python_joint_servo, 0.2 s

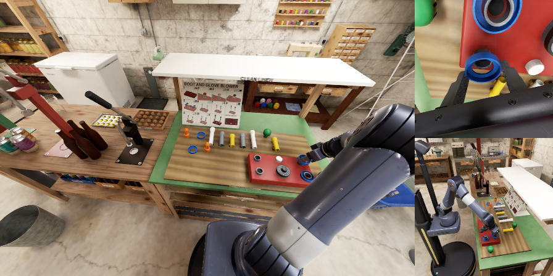R joints 43 41 82 24 53 94, 483 -291 108, 30 17 -94, -49 87 0, 57. Torso joints 518. Base. Camera 20 161 703, 68 8 -73, 11 -99 0
arm.servo_j([0.746, 0.722, 1.426, 0.427, 0.922, 1.633])
arm.gripper.move(0.057)
torso.move(0.518)
base.move(0.000, 0.000, 0.000)

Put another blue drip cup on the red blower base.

arm.servo_j([0.744, 0.731, 1.435, 0.433, 0.905, 1.626])
arm.gripper.move(0.047)
